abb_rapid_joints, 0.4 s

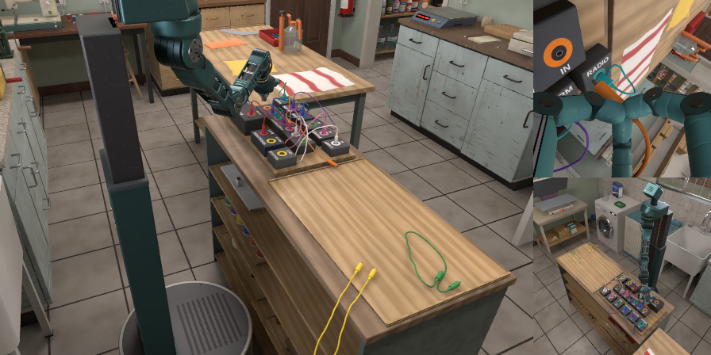R joints -41 38 78 6 -97 -9, 543 451 1030, 51 70 -51, 34 38 86, 0, tips 0 -6 133, 8 5 138, -8 5 138. Torso joints 739. Base. Camera -169 -1163 1717, 34 77 -54, 92 -40 1
MoveAbsJ [-40.6,37.7,78.3,6.4,-97.4,-9.4], vmax, fine, tool0;
g_MoveTo 0.0;
Set_thumb [0.0,-6.0,133.1];
Set_index [8.2,4.8,137.8];
Set_middle [-8.2,4.7,137.7];
Set_torso [739.0];
Set_base [0.0,0.0,0.0];

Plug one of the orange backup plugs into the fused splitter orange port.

MoveAbsJ [-41.6,39.3,72.4,3.6,-96.2,-11.6], vmax, fine, tool0;
Set_thumb [0.0,0.8,128.4];
Set_index [-10.7,-6.2,120.3];
Set_middle [10.5,-6.1,121.1];
